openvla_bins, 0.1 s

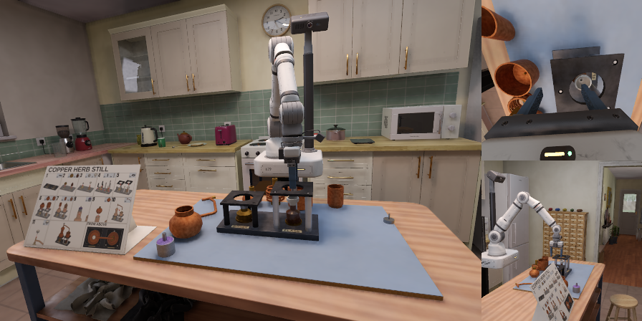R 178 69 819, 8 98 20, -28 21 -94, 77. Base. Camera 402, -7 -98 -20

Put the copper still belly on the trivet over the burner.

127 120 126 128 128 128 179 128 128 128
